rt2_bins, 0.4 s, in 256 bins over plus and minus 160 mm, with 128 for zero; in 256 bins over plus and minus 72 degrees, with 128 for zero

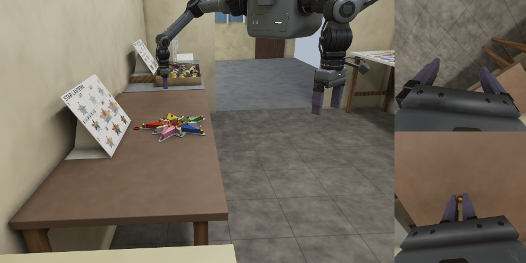R 245 -692 91, 0 -1 -100, 50 87 0, 15. L 300 450 244, 0 0 -100, 100 0 0, 94. Base. Camera 1136 923 545, -53 -75 -39, -81 58 -4

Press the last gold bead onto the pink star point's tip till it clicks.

0 174 202 128 128 128 148 255 128 128 128 128 128 128 0 128 128 128
